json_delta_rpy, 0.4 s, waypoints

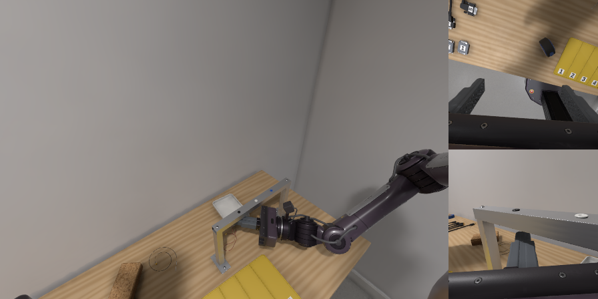R 508 -114 140, 84 53 6, 54 -84 0, 0. L 424 320 344, 0 0 -100, 0 -100 0, 110. Base. Camera 245 194 671, 59 -60 -55, -73 -68 -4

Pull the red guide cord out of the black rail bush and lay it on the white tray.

{"right": {"position": {"x": -0.5, "y": 1.0, "z": -2.0}, "rotation": {"roll": -0.1, "pitch": 0.3, "yaw": 0.1}}, "left": {"position": {"x": 1.6, "y": 0.6, "z": -1.0}}, "base": {"forward": -0.1, "left": -0.1, "turn_left": 0.0}}
